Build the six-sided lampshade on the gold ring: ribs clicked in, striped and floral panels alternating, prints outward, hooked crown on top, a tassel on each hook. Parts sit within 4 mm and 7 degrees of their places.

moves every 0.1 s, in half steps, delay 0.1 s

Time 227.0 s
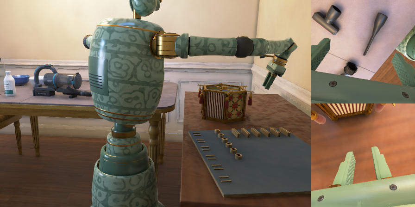C515 R641573592464591522526487596030e596518552 L467552721500600500516500401110e398518716

R459548401496556535500e482536399
R452536414495550531500
R451526437497540527500
R455514473499524517500
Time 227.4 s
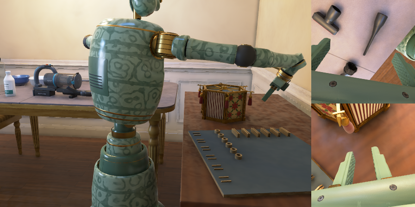C515 R632580577455583533556498583030e591524531 L467552721500600500516500401110e398518716

R463504503
R479498513
R492498507
hold
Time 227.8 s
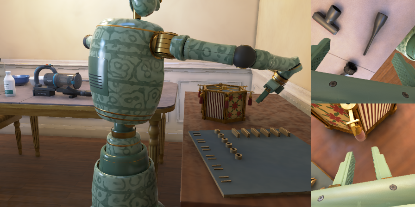C515 R627581578454582534559500581030e589524526 L467552721500600500516500401110e398518716

hold
R484506512
R469510522500498503500
R463506524
R467502523
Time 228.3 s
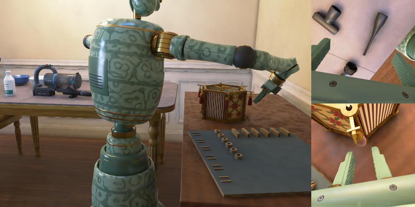C515 R623582581453581534559501581030e588524524 L467552721500600500516500401110e398518716

R479500513
hold
hold
R500500500
